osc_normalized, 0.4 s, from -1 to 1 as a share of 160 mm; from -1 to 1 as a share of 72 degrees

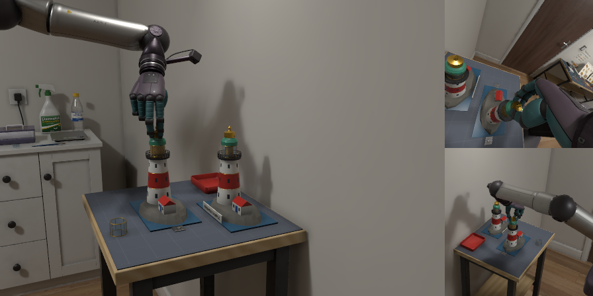R 613 40 188, -1 0 -100, -28 -96 0, 14, tips 20 32 124, 24 62 125, 4 60 125, -10 42 57, -22 42 51. Base. Camera 469 -853 346, 31 92 -22, 95 -32 1

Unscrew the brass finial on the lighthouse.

[0.000, 0.000, 0.000, 0.001, -0.004, 0.115, 1.00, -0.019, -0.006, 0.005, 0.000, 0.000, 0.000, 0.000, 0.000, 0.000, -0.003, 0.009, -0.006, 0.000, 0.000, 0.000, 0.000, 0.000, 0.000]
